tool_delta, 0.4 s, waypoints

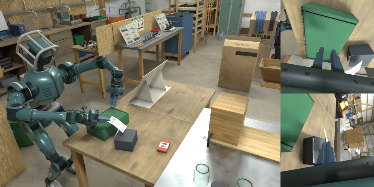R -224 730 1082, 84 39 39, 41 -91 3, 0. L -214 734 1276, -20 93 -29, 81 -1 -59, 20. Base. Camera 1696, -2 46 89, 100 4 0

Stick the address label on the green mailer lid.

R662458485476470510499 L500500500 B500500500
